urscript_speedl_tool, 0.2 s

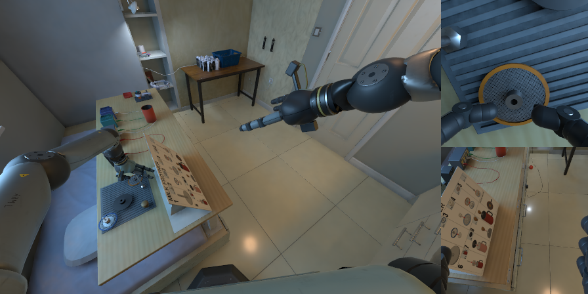R 123 241 359, -51 63 59, 76 0 65, 126, tips 0 -75 145, 23 74 147, 0 74 147, -23 74 147. L -487 711 457, 0 100 0, -99 0 -17, 30, tips 0 25 128, 23 -102 129, 0 -23 130, -23 -103 129. Base. Camera 739, 0 71 70, 100 0 0

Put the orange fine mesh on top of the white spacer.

speedl(in_tool([0.000, 0.000, 0.000, 0.00, 0.00, 0.00]), a=5) # right
rq_move(0) # right
set_thumb([0.000, 0.000, 0.000]) # right
set_index([0.000, 0.000, 0.000]) # right
set_middle([0.000, 0.000, 0.000]) # right
set_ring([0.000, 0.000, 0.000]) # right
speedl(in_tool([-0.001, -0.004, 0.056, -0.02, -0.02, 0.00]), a=5) # left
rq_move(195) # left
set_thumb([0.000, 0.000, 0.000]) # left
set_index([0.000, 0.000, 0.000]) # left
set_middle([0.000, 0.000, 0.000]) # left
set_ring([0.000, 0.000, 0.000]) # left
set_base([0.000, 0.000, 0.00])
